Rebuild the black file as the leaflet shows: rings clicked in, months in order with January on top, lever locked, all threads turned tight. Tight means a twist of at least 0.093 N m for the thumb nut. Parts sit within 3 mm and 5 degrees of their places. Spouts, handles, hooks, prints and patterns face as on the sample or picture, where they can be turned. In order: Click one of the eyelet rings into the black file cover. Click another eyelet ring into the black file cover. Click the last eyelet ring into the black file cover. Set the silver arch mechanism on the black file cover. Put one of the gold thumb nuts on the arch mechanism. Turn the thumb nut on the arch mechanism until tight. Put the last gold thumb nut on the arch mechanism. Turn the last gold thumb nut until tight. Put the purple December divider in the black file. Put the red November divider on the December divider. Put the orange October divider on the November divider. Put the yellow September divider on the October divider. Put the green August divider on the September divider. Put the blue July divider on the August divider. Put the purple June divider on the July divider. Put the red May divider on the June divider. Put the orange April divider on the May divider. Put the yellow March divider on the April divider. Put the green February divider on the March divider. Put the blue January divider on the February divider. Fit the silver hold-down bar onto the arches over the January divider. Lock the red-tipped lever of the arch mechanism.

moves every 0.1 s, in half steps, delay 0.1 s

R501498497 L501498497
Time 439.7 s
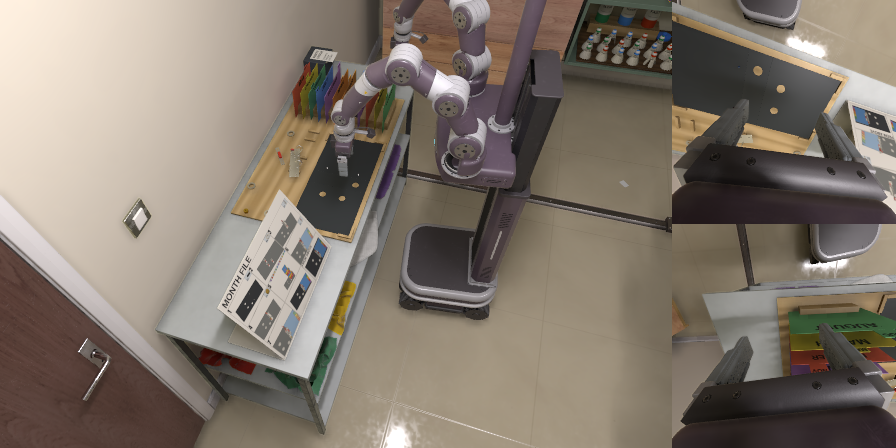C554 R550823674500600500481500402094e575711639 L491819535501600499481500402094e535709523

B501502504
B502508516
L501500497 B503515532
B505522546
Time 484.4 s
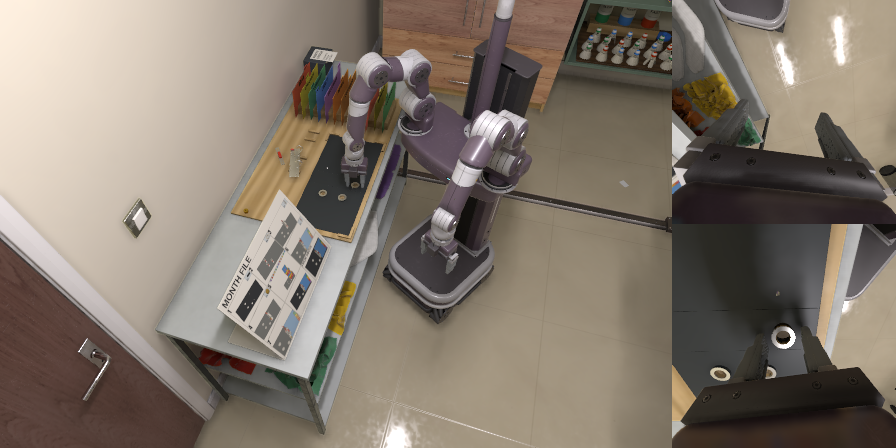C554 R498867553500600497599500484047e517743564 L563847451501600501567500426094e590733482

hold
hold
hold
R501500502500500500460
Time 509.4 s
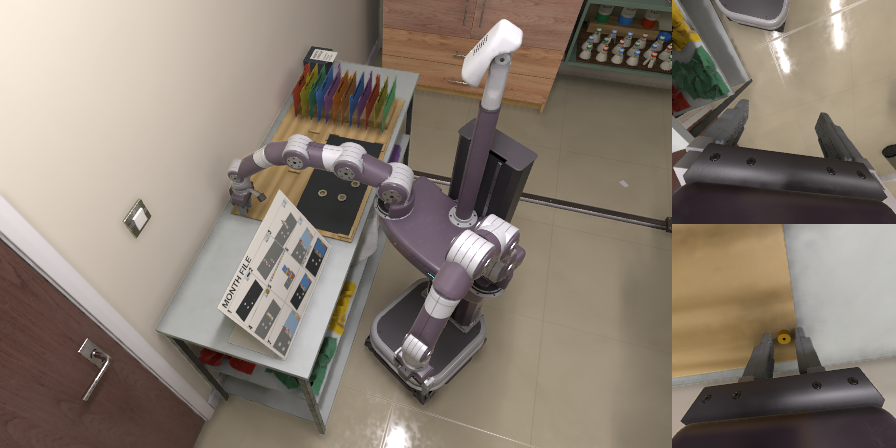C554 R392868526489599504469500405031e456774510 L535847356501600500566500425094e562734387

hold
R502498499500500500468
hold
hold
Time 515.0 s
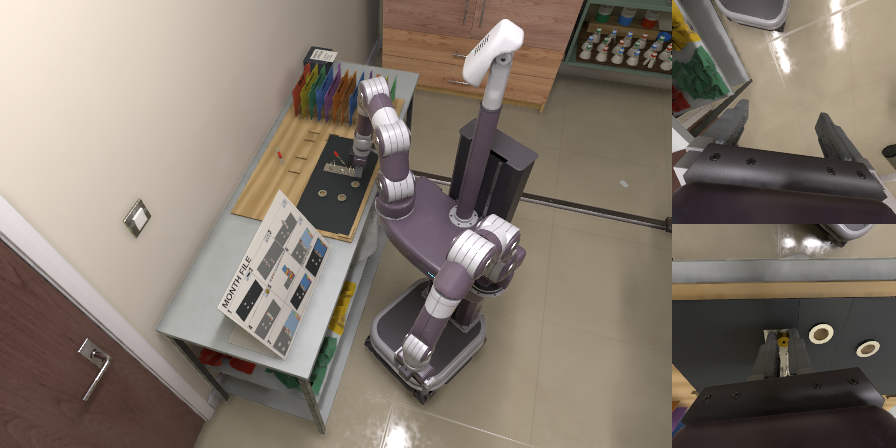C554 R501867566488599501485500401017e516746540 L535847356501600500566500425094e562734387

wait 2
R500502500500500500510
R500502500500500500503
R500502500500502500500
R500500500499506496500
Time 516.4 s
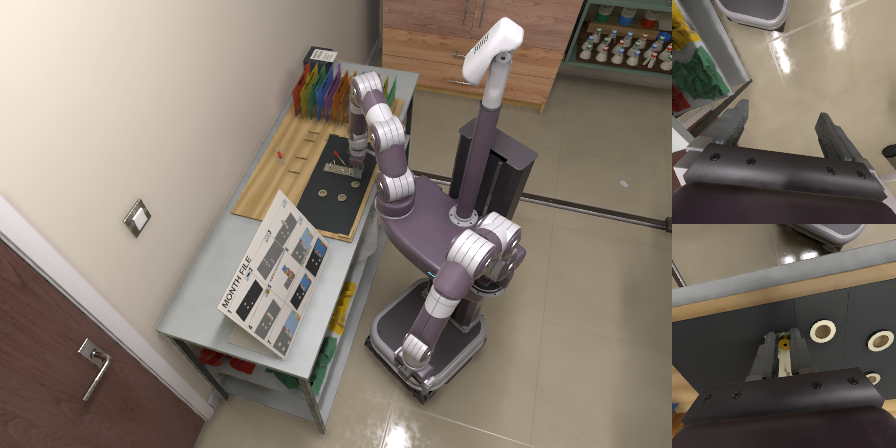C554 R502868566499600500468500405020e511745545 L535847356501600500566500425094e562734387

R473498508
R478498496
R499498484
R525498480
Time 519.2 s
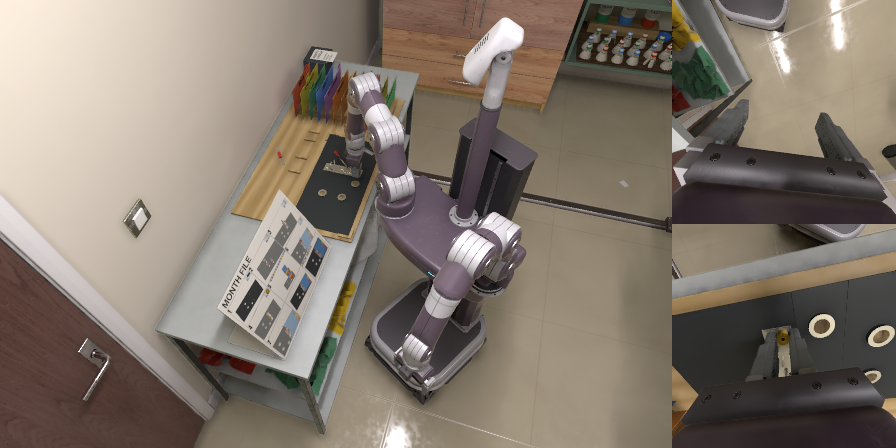C554 R499868566500600500468500405020e509745544 L535847356501600500566500425094e562734387

R533498486
R525498499
R503498512
R478498517
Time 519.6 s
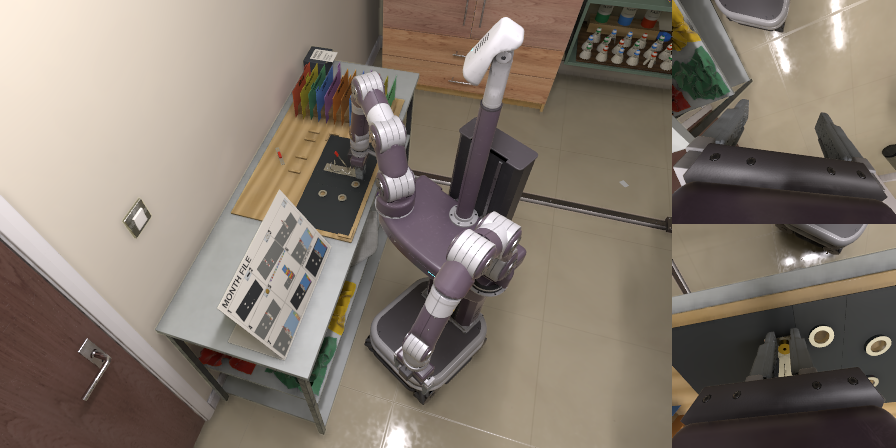C554 R504868565500600500468500405020e511744544 L535847356501600500566500425094e562734387

R469498509
R478498496
R501498483
R525498480
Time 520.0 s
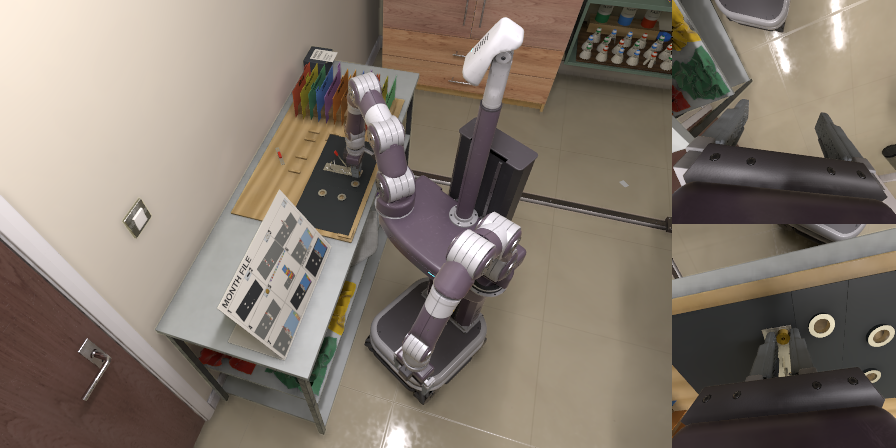C554 R499868566500600500468500405020e509745544 L535847356501600500566500425094e562734387

R533498486
R525498499
R503498512
R478500517
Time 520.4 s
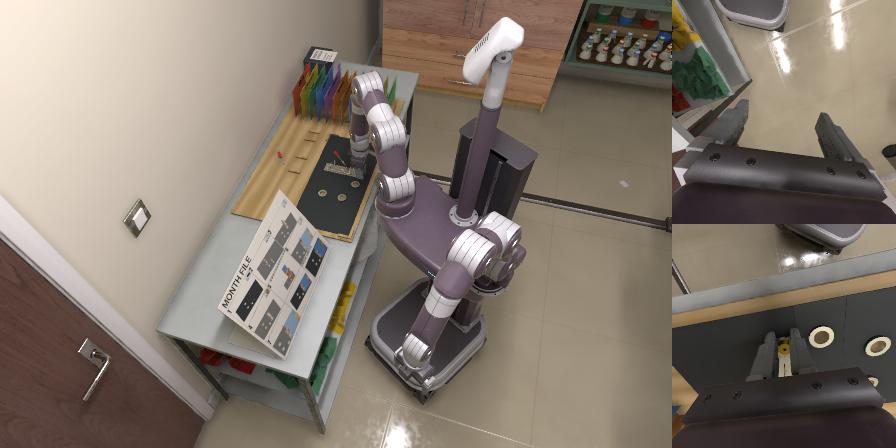C554 R503868565500600500468500405020e512744544 L535847356501600500566500425094e562734387

R469500509
R478498496
R499498484
R525498480
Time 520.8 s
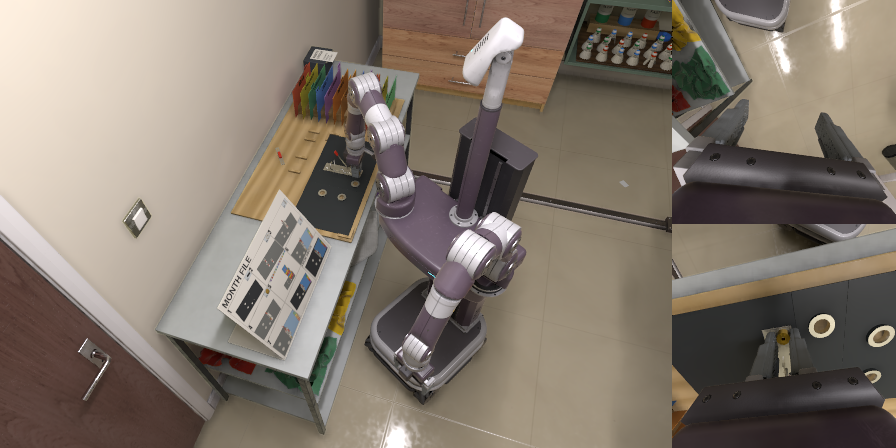C554 R499868567500600500468500405020e509745544 L535847356501600500566500425094e562734387

R533498486
R525498499
R503498512
R478500517
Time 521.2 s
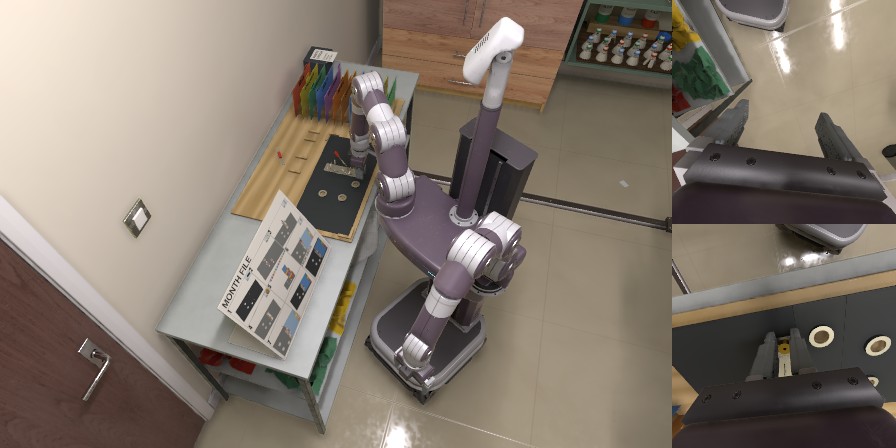C554 R504868565500600500468500405020e511744544 L535847356501600500566500425094e562734387

R469500509
R478498496
R499498484
R525498480
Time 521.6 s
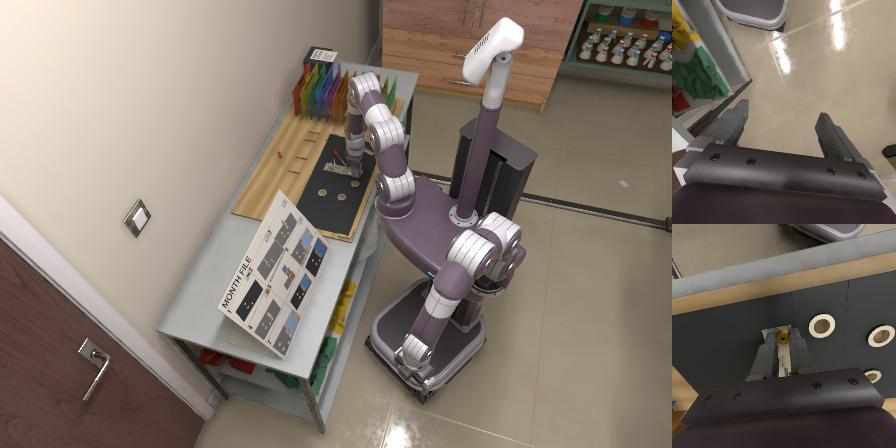C554 R499868566500600500468500405020e509745544 L535847356501600500566500425094e562734387

R532498480
R521498486
hold
hold
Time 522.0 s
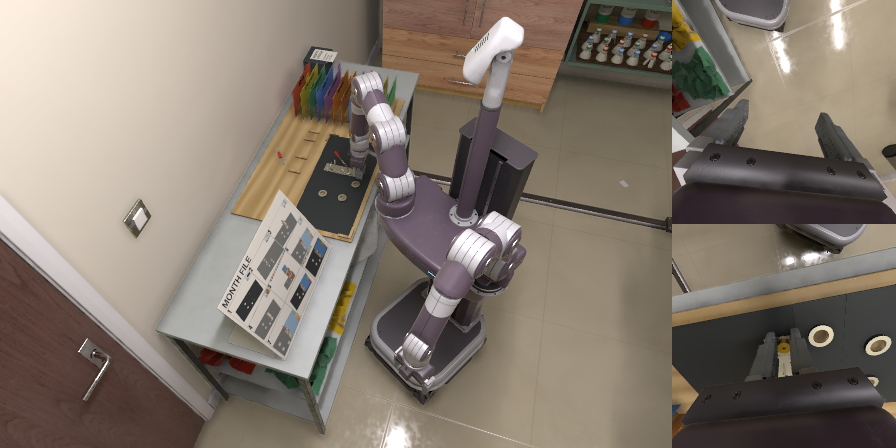C554 R503868564500600500468500405020e511744544 L535847356501600500566500425094e562734387

hold
R504498501
R505498509
R488498516
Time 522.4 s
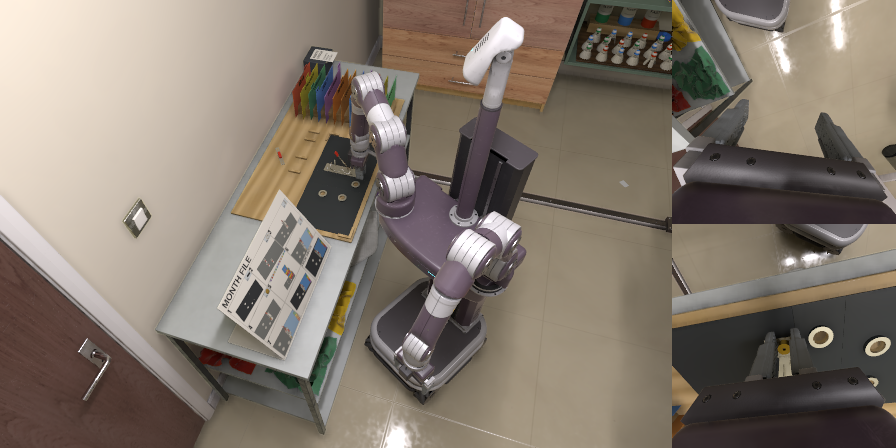C554 R504868564500600500468500405020e511744544 L535847356501600500566500425094e562734387

R471498515
R473498500
R488498487
R513498480
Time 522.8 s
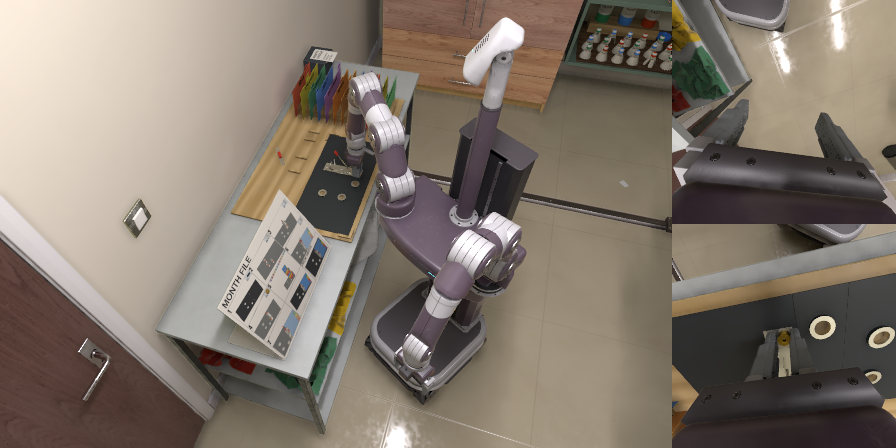C554 R500868566500600500468500405020e509745544 L535847356501600500566500425094e562734387

R532498482
R533498490
R516498504
R489498514
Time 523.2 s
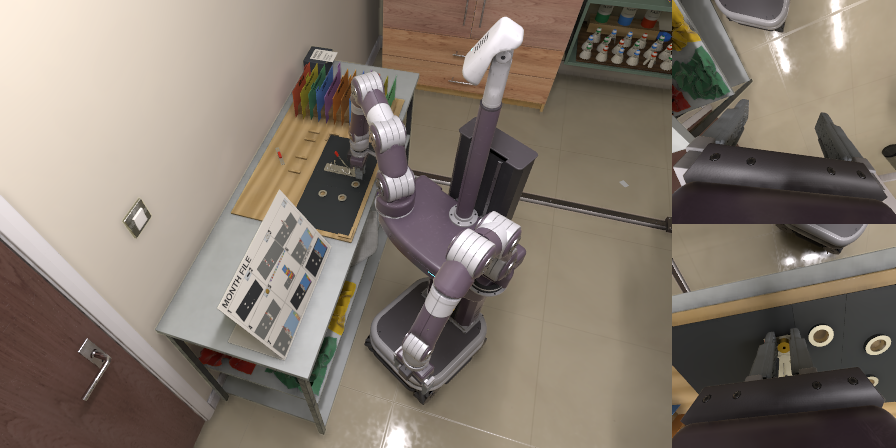C554 R504868565500600500468500405020e511744544 L535847356501600500566500425094e562734387

R469500515
R471500502
R488500487
R515498479
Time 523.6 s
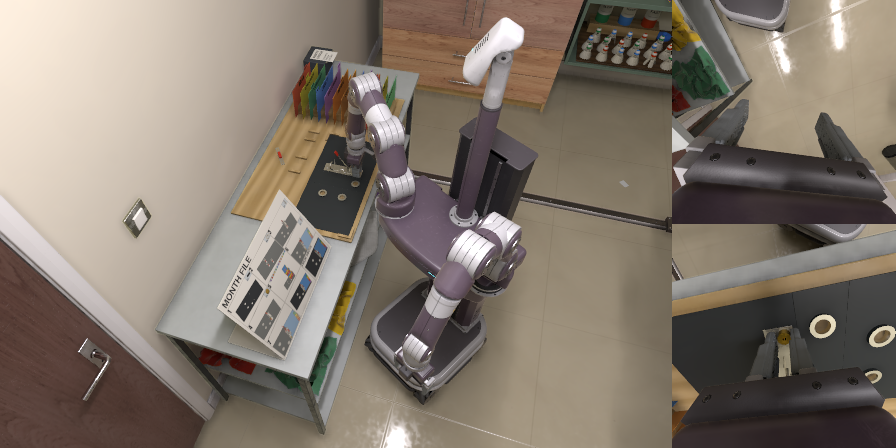C554 R499868567500600500468500405020e509745544 L535847356501600500566500425094e562734387

R532498482
R533498490
R518498505
R492498515
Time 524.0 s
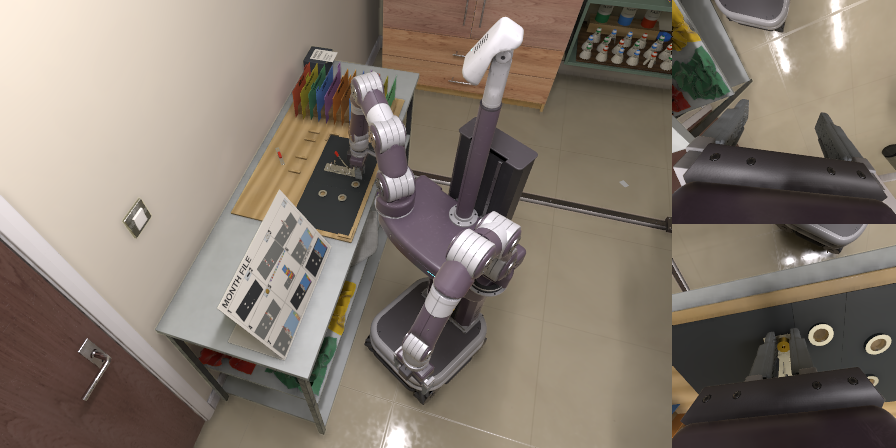C554 R503868565500600500468500405020e511744544 L535847356501600500566500425094e562734387

R469498515
R471498500
R488500487
R515500479
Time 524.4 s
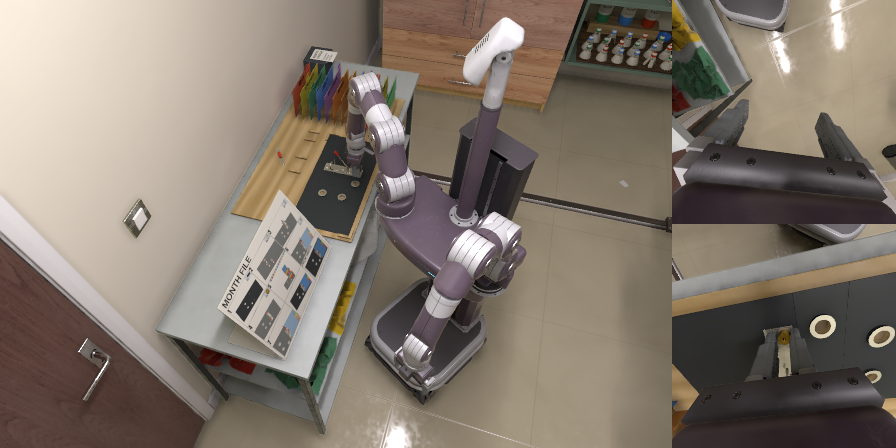C554 R499868567500600500468500405020e509745544 L535847356501600500566500425094e562734387

R532498480
R527498484498492501500
R512498490498482501500
R503500495498472499500
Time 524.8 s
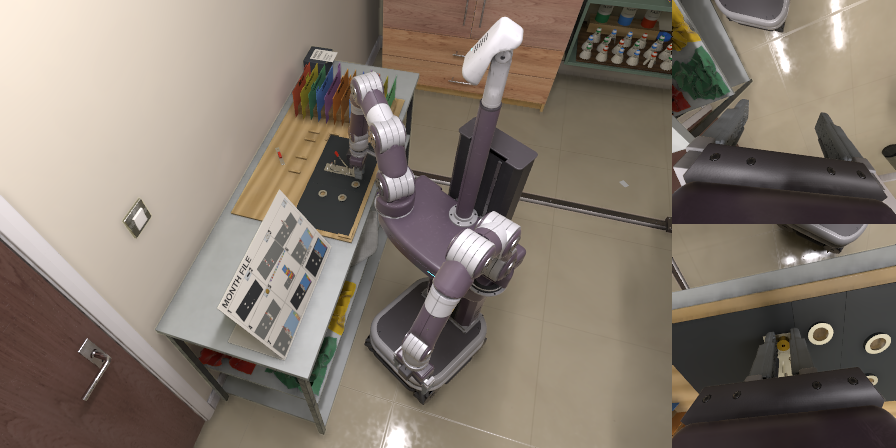C554 R502868565499600501470500404020e511744543 L535847356501600500566500425094e562734387

R498500499499466498500
R494500500500462500500
R490500501498462501500
R492498500498468501500
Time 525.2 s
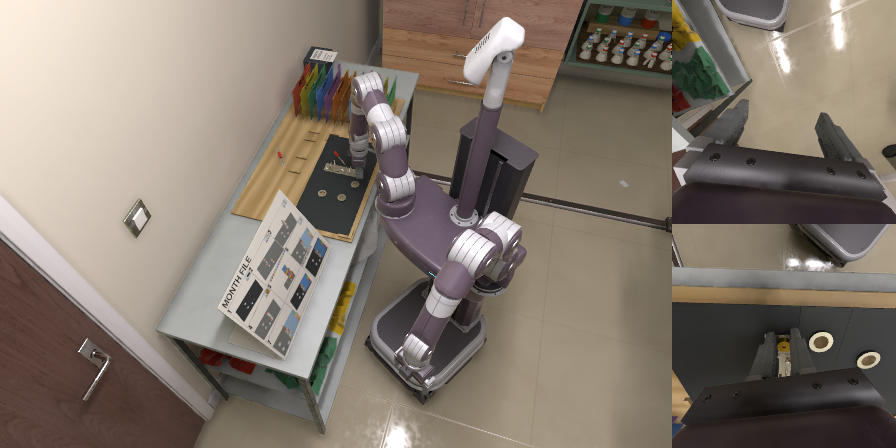C554 R502868565500600501493501400020e511745544 L535847356501600500566500425094e562734387

R494498500500474500500
hold
hold
hold
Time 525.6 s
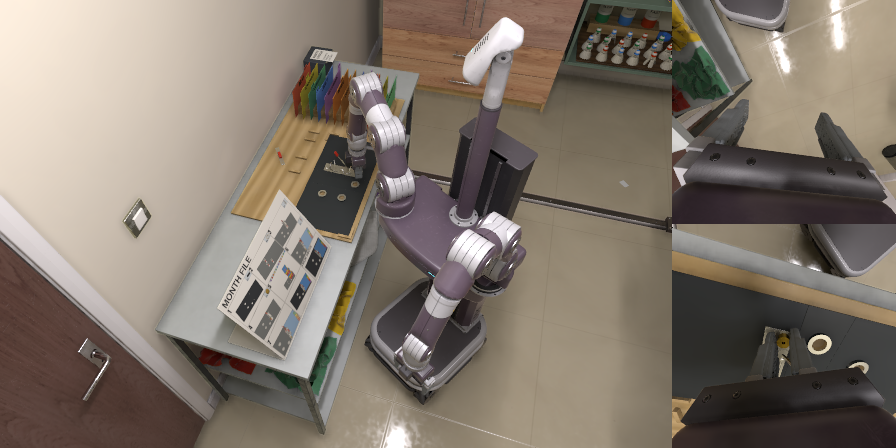C554 R501868565500600500510500401020e510745544 L535847356501600500566500425094e562734387

R502498499500500500480
hold
hold
hold
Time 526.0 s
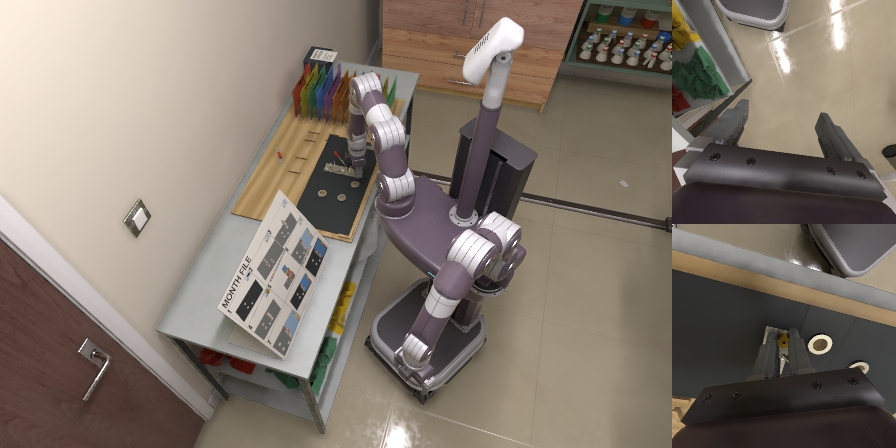C554 R501868566500600500511500401017e510745544 L535847356501600500566500425094e562734387

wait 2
R501498498500506500500
R501498498500516500500
R501498498500524500500
R499498498500530500500
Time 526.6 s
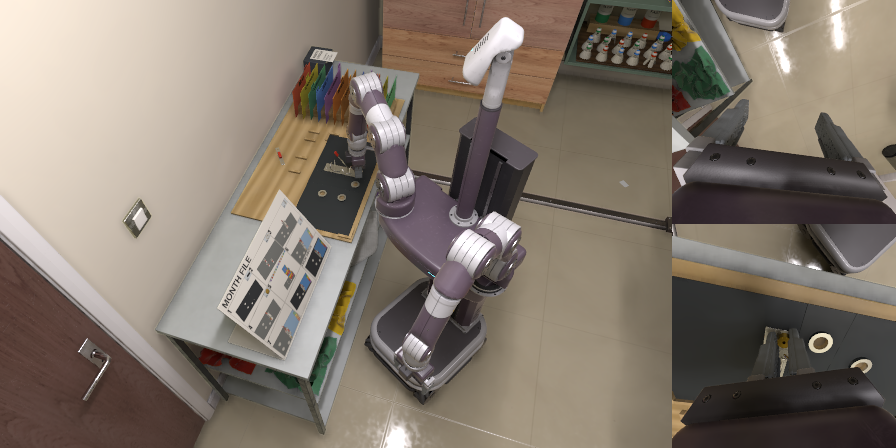C554 R501868566500600500503500400017e510745544 L535847356501600500566500425094e562734387

R499498498500534500500
R502498499500534500500
R502498499500534500500
R502498499500536500500
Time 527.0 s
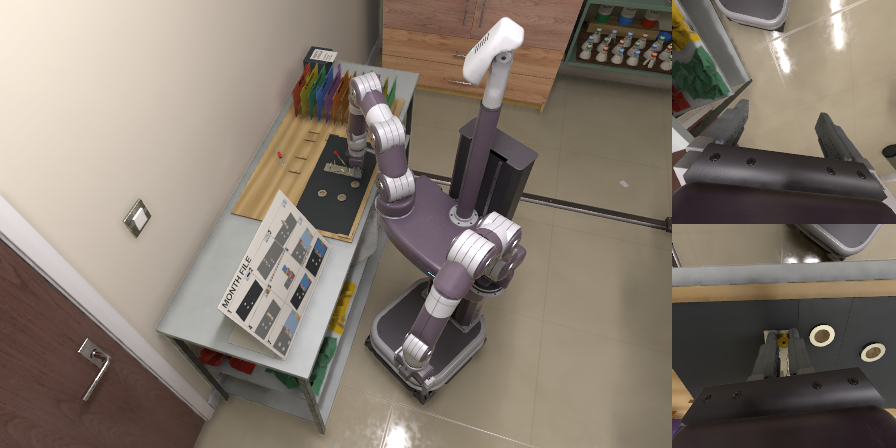C554 R501868566500600500480500402017e510745544 L535847356501600500566500425094e562734387

R500498500500536500500
R499498498500534500500
R500498500500534500500
R500498500500534500500
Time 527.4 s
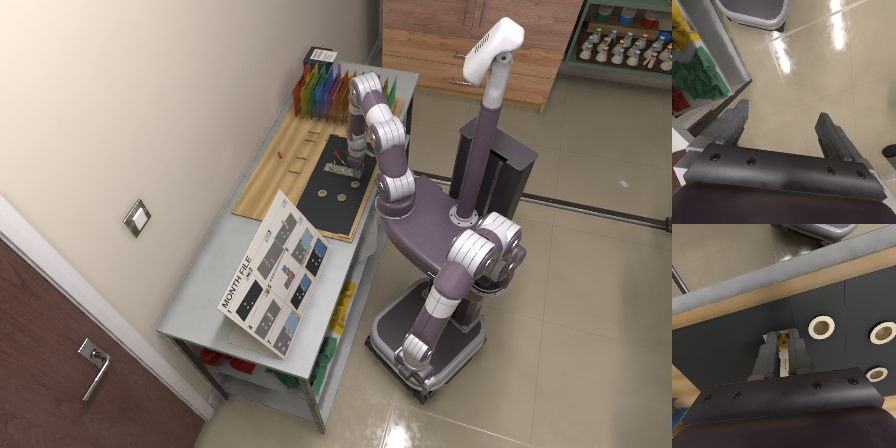C554 R501868566500600500460500408017e510745544 L535847356501600500566500425094e562734387

R500498500501530502500
R502498499501524502500
hold
hold
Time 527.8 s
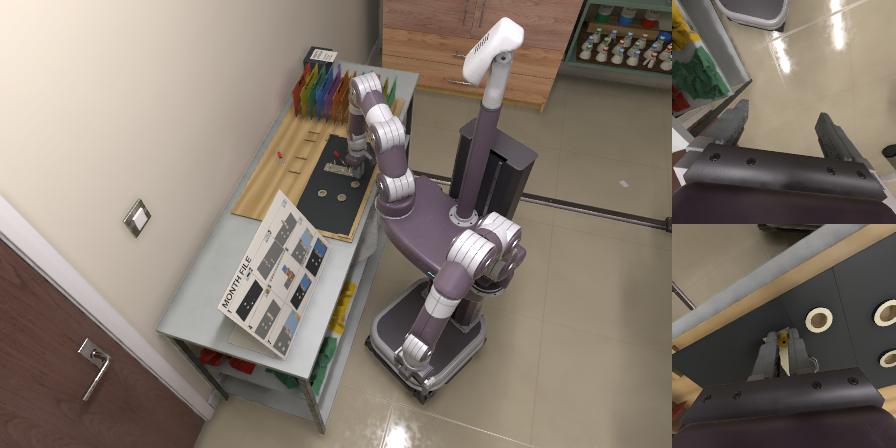C554 R501868566500600500441500419016e510745544 L535847356501600500566500425094e562734387

R499498498500502500500
hold
hold
R502498499500500500510
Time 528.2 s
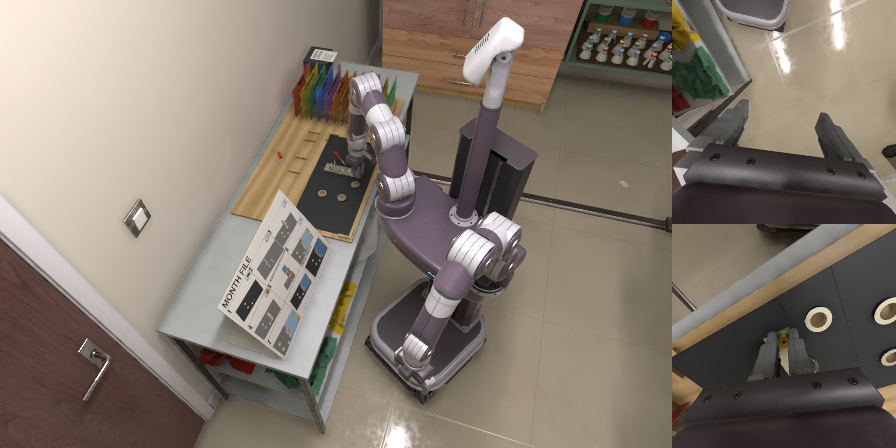C554 R501868566500600500441500419016e510745544 L535847356501600500566500425094e562734387

R502498499500500500507
hold
hold
R501496498
R501482498500492500500
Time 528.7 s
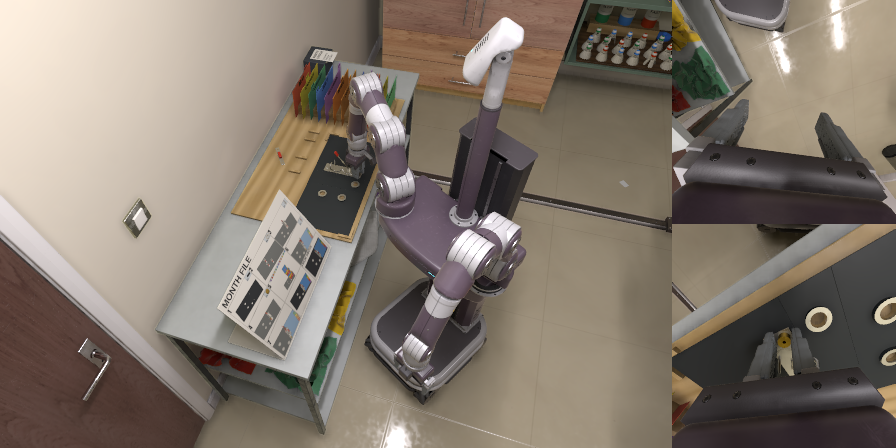C554 R501868566500600500441500419023e510745544 L535847356501600500566500425094e562734387

R500462500500486500500
R498434509502486499500
R494414523503490497500
R486412546508498493500
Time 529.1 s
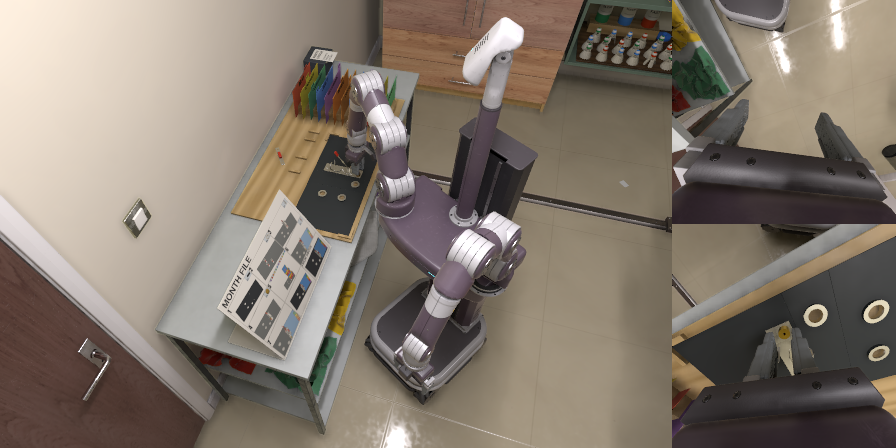C554 R501863566500600500446500416023e511739539 L535847356501600500566500425094e562734387

R480418568512506490500
R472426583514512490500
R465434587516514489500
R452458585519516486500
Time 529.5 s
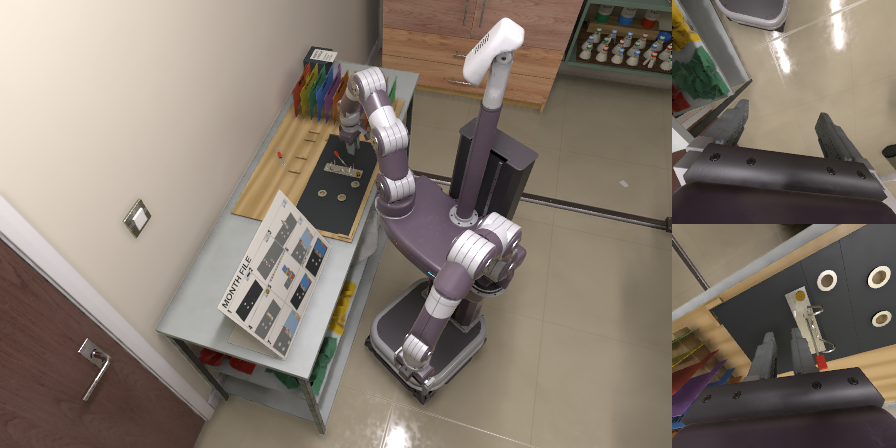C554 R496843579506599508445510417023e511733534 L535847356501600500566500425094e562734387

R437488579520516484477
R425524564520514484500
R420550548519512486500
R423566535516512489500
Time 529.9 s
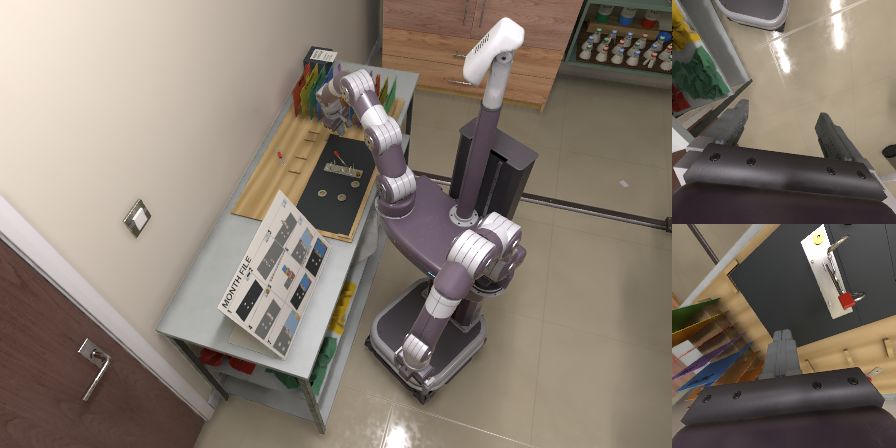C554 R484840596518596520439527426000e501740539 L535847356501600500566500425094e562734387

R428568525514512490500
R447554518512508492500
R465536510509504495500
R483516505
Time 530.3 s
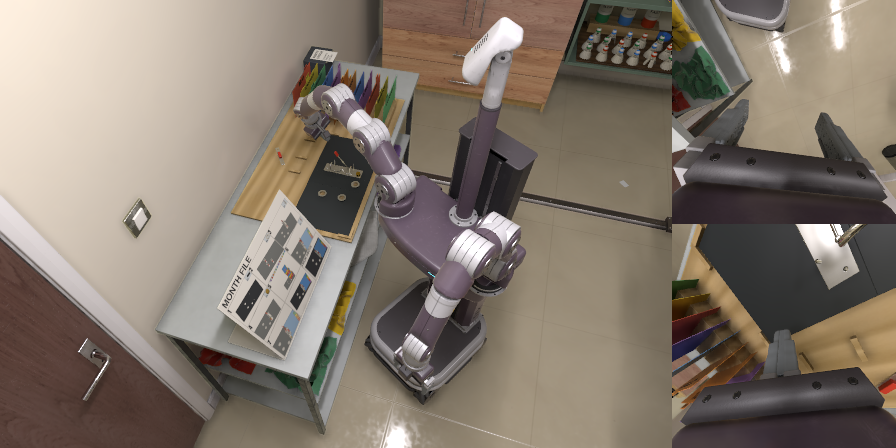C554 R469853602528592527436539434000e487756544 L535847356501600500566500425094e562734387

R496506499502500501500
R502500499
hold
hold
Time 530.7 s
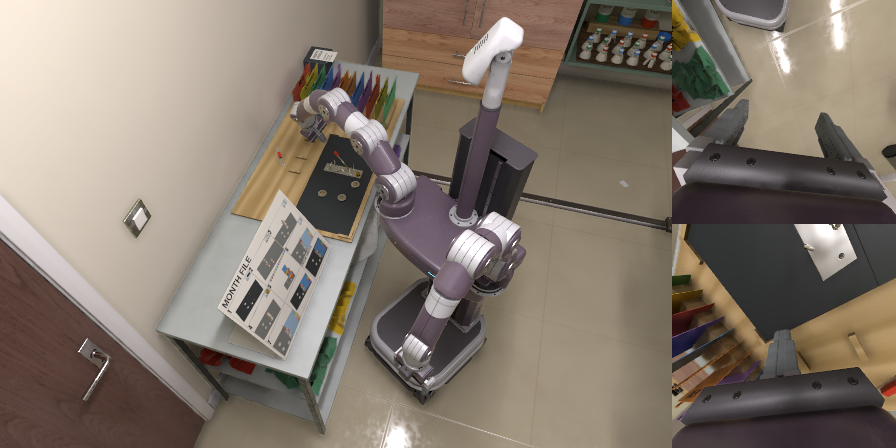C554 R467856602529591529435541435000e485759545 L535847356501600500566500425094e562734387

hold
B498499501
B493497506
B485493512
B476488518
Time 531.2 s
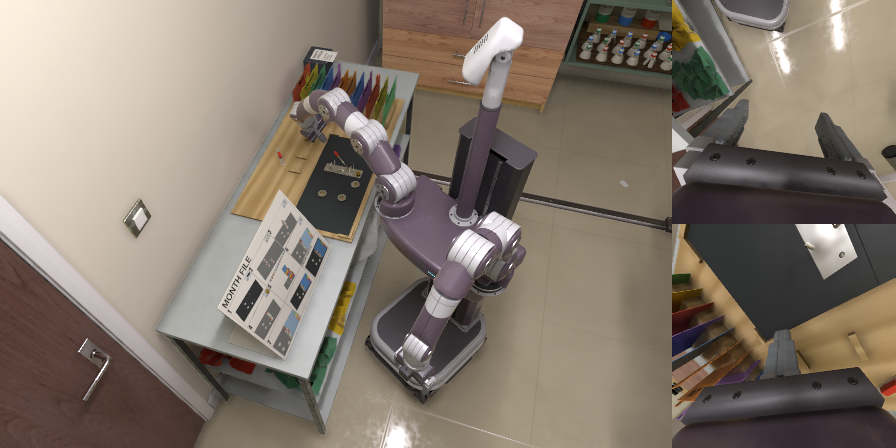C554 R466855603529591529436541435000e485759545 L536848357501600501566500425094e563734388

B468484524
B461481530
B454478535
B449474539
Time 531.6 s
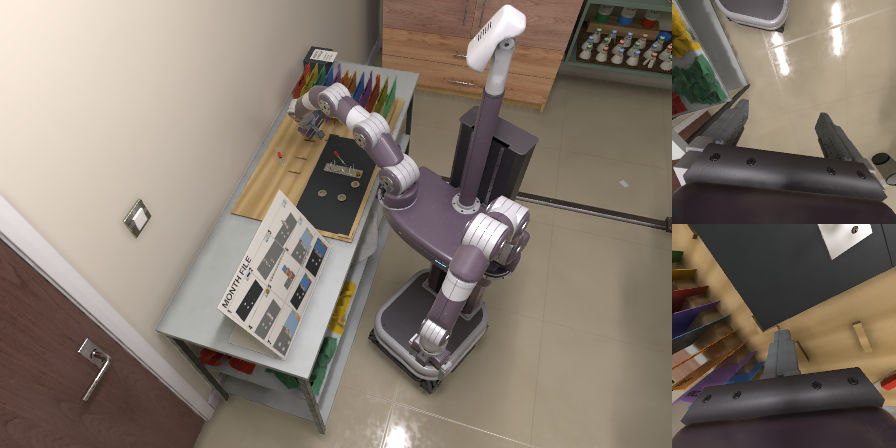C554 R463856609526591531440541431000e485759552 L549847368501600501571500430094e574734401

B445472543
B441470546
B438468548
B437467550
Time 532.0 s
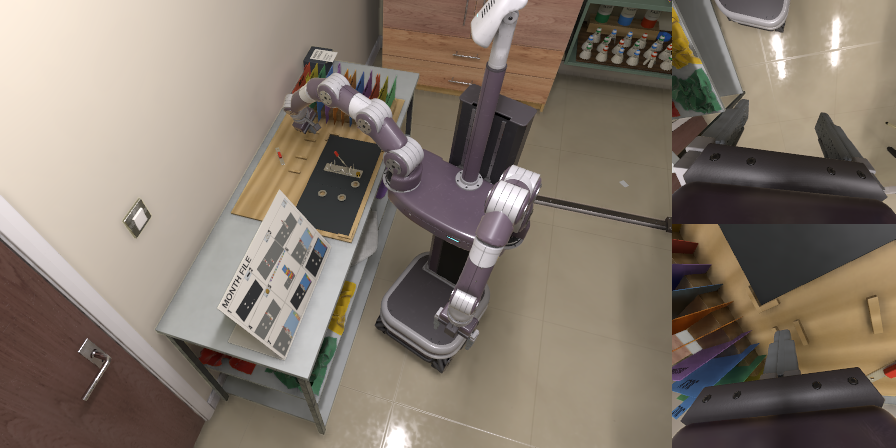C554 R455856618522591534450541424000e484759565 L570847390501600501579500439094e591734425

B436467550
B437467549
B439468548
B442470546
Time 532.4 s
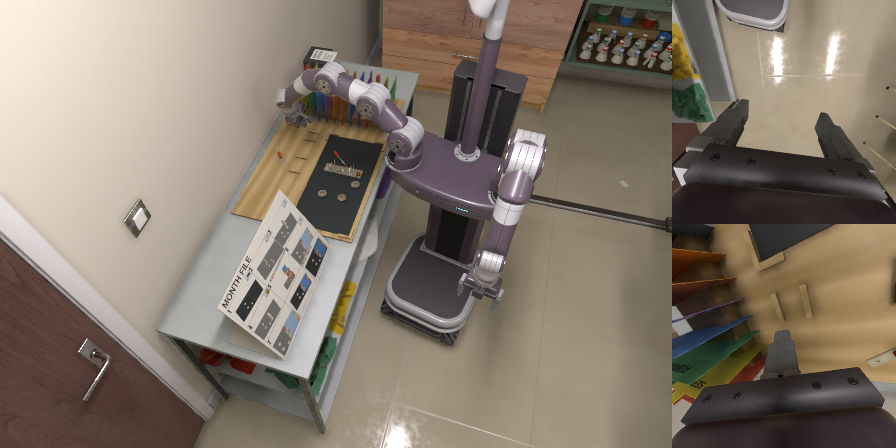C554 R446856627518591536460541418000e481759579 L590847415501600501587500450094e607734457

B445472543
B450475539
B456478534
B462481529
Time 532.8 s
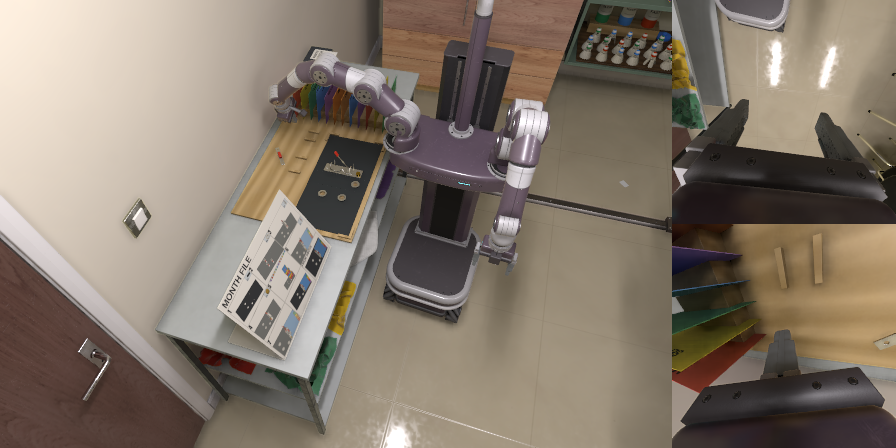C554 R434856635512591538472540413000e476759591 L607847447500600501593500463094e617734486

B469485524
B477489518
B485493511
hold
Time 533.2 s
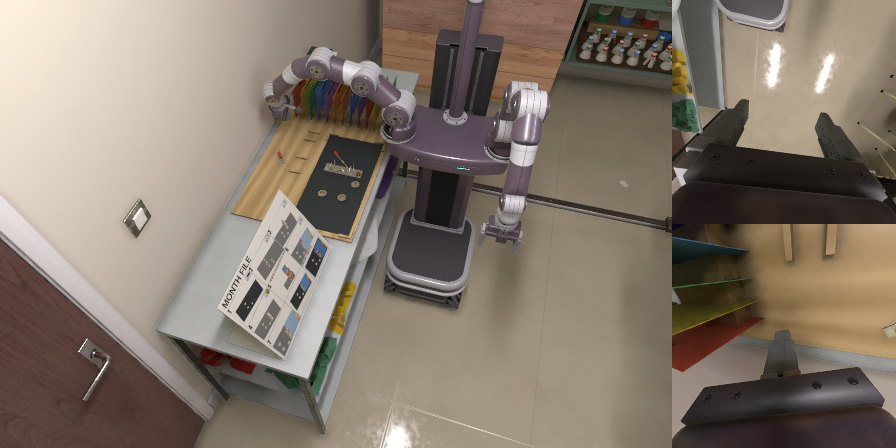C554 R427856639510592539479540411000e473759598 L614847464500600500595500470094e621734504

hold
hold
hold
hold
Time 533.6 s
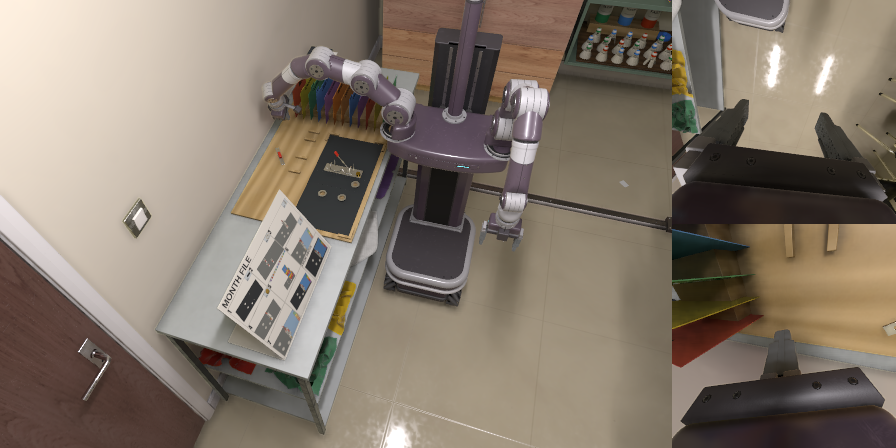C554 R427855638509591540479541411000e473759599 L615848465500600501596500471094e621734506

hold
hold
hold
R510500515504502499500 Le502508509
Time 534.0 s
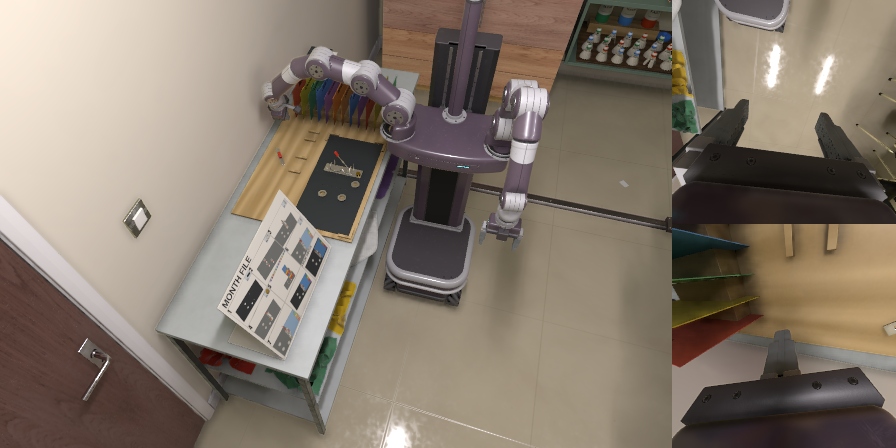C554 R427856639509591539479540411000e473759599 L614847465501600501596500471094e621734506

R519504534509502496500
R529508554514504496500
R532506563518504497500
R529508558516504496500
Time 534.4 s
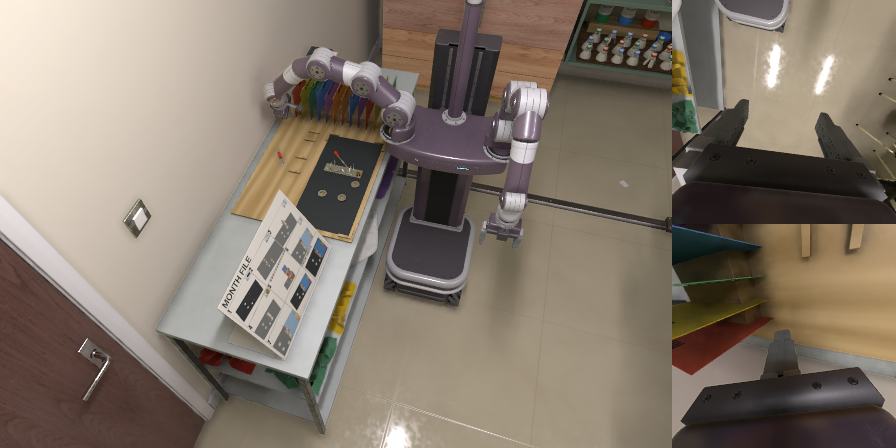C554 R429856643511589543479545413000e474761601 L614847465501600501596500471094e622735507

R522504548511502497500
R517500542509500498500
R516498540507500498500
R516496540507500498500
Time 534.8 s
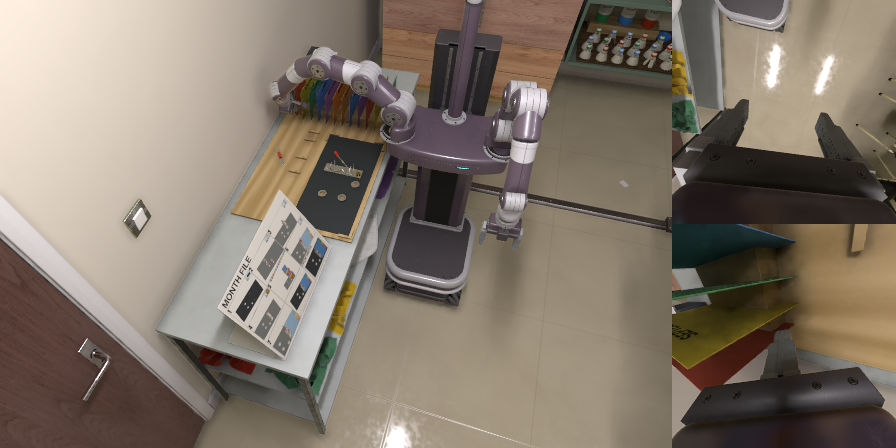C554 R435858656514584552479554418000e474764605 L614847465501600501596500471094e622735507

R515496542506500500500
R515496537506500500500
R512498530504500499500
R508498517504500499500
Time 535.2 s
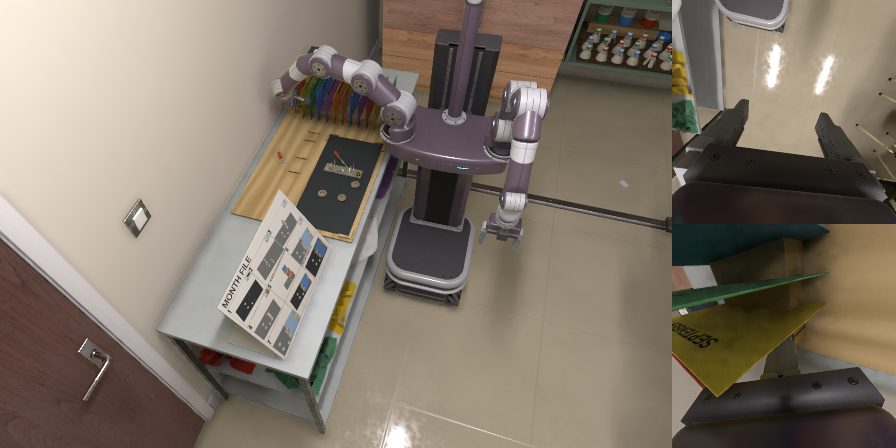C554 R437858664515582555479557421000e476765609 L615847465501600501596500471094e622735507

hold
hold
R497498482498500501500
R491498464496500501500
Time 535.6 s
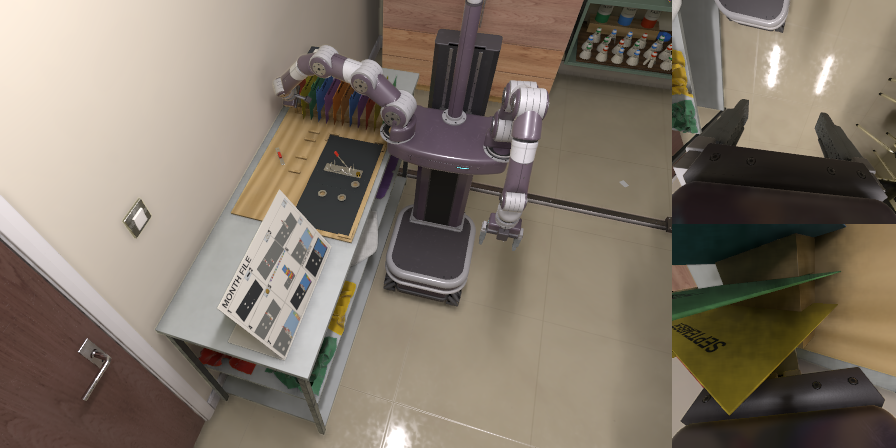C554 R438858667516581557479559422000e476765610 L615847465501600501596500471094e622735507

R483498441493500502500
R480498424491500504500
R489498420489502503500
R507498431491504502500
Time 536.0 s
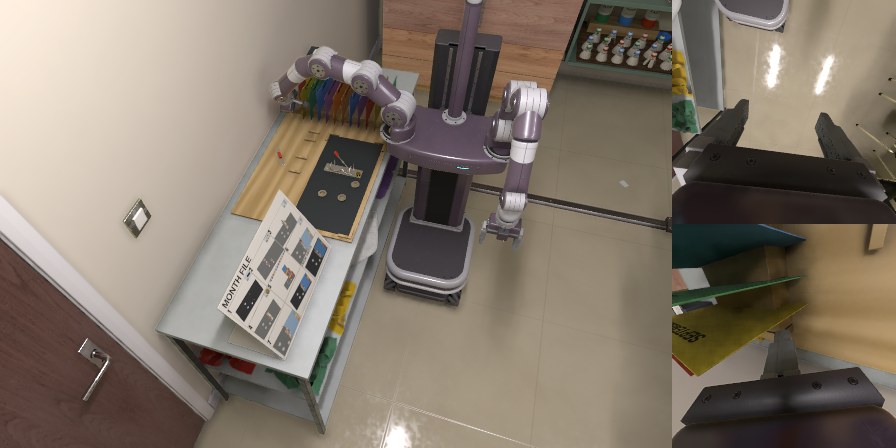C554 R435858655514584553478555419000e475763605 L615847465501600501596500471094e622735507

R528498460496504501500
R543500487500504500500
R539500515502504499500
R526498532505502497500
